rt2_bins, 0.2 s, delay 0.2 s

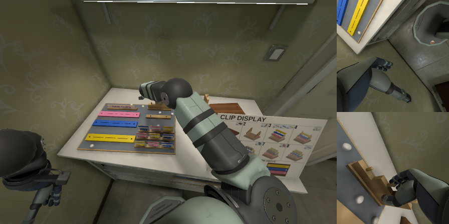R 669 -239 95, -12 -23 -97, 88 -47 0, 35, tips 13 15 104, 17 63 105, 3 63 105, -10 64 102. L 266 250 226, -70 44 -55, -62 0 79, 81, tips 13 10 103, 18 -89 104, 3 -90 105, -11 -90 102. Base. Head -26 47. Camera 127 -34 607, 61 -30 -73, -43 -90 0

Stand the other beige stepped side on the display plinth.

0 128 128 128 128 128 128 143 128 128 128 128 128 128 128 128 128 128 128 128 128 128 128 128 128 128 0 128 128 128 128 128 128 128 128 128 128 128 128 128 128 128 128 128
